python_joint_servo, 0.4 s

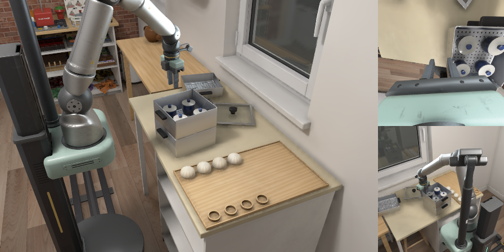R joints 10 19 35 116 -14 47 17, 453 152 220, 2 2 -100, 27 -96 -1, 32. Torso joints 494. Base. Camera 52 -1066 837, 30 78 -55, 93 -37 -1
arm.servo_j([0.168, 0.335, 0.603, 2.025, -0.242, 0.827, 0.298])
arm.gripper.move(0.032)
torso.move(0.494)
base.move(0.000, 0.000, 0.000)

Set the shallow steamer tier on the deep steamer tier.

arm.servo_j([0.038, 0.526, 0.629, 1.834, -0.358, 0.843, 0.189])
